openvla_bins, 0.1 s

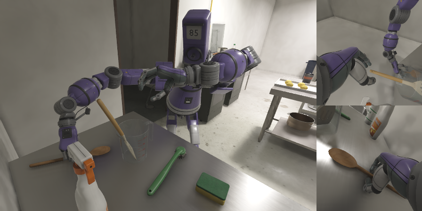R -338 219 673, -2 89 45, 33 43 -84, 14, tips 18 27 107, 18 68 107, 6 43 74, -10 41 66. L -37 -46 564, -71 70 -11, 71 70 -10, 42, tips 15 -18 124, 21 -75 126, 4 -76 125, -12 -76 122. Camera 500, 2 -90 -45

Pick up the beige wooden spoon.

128 129 128 128 128 128 18 128 128 128 128 128 128 128 128 128 128 128 128 128 128 128 128 128 128 112 128 128 128 128 128 128 128 128 128 128 128 128
